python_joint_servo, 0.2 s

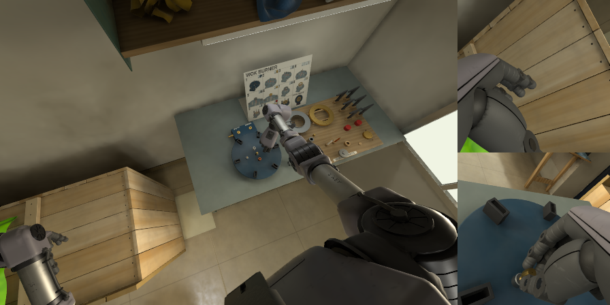R joints 30 21 40 43 -101 -140, 404 -409 74, 0 0 -100, -53 85 0, 5, tips 15 38 125, 22 60 125, 5 56 125, -12 43 56, -28 40 50. L joints 12 37 99 23 -105 0, 410 524 292, -54 21 -81, -84 -13 52, 96, tips 15 12 123, 26 -105 124, 5 -106 125, -16 -106 122, -40 -102 103. Torso joints 786. Base. Camera 208 -29 943, 31 -19 -93, -53 -85 0
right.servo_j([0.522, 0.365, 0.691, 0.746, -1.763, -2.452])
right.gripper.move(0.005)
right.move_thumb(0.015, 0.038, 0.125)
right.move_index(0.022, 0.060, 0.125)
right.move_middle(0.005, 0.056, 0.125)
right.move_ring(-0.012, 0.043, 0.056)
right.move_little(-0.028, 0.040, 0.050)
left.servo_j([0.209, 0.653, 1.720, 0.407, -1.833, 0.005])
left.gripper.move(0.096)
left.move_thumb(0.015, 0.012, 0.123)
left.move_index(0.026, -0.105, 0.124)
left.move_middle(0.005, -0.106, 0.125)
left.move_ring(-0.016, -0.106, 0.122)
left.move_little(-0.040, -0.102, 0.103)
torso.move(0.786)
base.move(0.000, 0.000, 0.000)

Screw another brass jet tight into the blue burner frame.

right.servo_j([0.548, 0.359, 0.627, 0.730, -1.735, -2.479])
right.gripper.move(0.000)
right.move_thumb(0.016, 0.048, 0.121)
right.move_index(0.022, 0.054, 0.123)
right.move_middle(0.005, 0.051, 0.123)
right.move_little(-0.027, 0.039, 0.051)
left.servo_j([0.208, 0.653, 1.721, 0.408, -1.833, 0.005])
